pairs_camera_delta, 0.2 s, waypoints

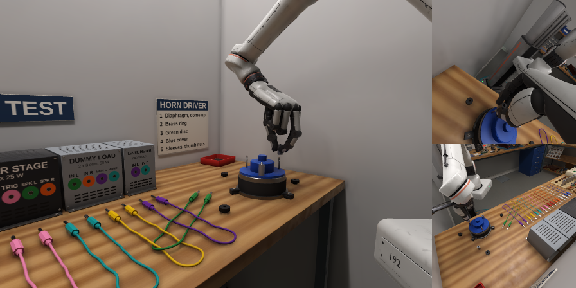R 190 5 711, 0 99 14, 72 10 -68, 5, tips 21 53 176, 34 78 178, 9 80 177, -15 60 82, -31 58 75. Base. Camera 1038, 0 -99 -14

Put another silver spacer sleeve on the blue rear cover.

position x=+0 y=+3 z=+1 rotation rx=-0.1 ry=+0.5 rz=+0.0 grip=-5 thumb thumb_x=+1 thumb_y=+4 thumb_z=-1 index index_x=-1 index_y=-3 index_z=-1 middle middle_x=+0 middle_y=-3 middle_z=-1 ring ring_x=+0 ring_y=+0 ring_z=+1 little little_x=+1 little_y=+0 little_z=+0 | base forward=+0 left=+0 turn_left=+0.0
